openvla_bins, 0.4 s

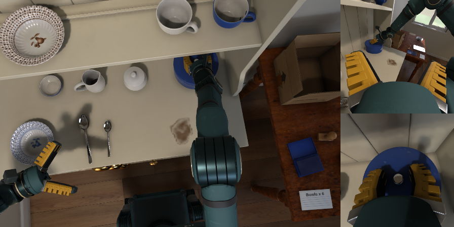R 96 -197 989, -12 -63 77, 99 -16 3, 44. L -267 135 702, 90 -40 15, 43 87 -23, 87. Camera 1028, 0 -19 -98

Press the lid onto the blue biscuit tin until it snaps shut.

134 157 86 128 128 128 125 128 128 128 128 128 128 254
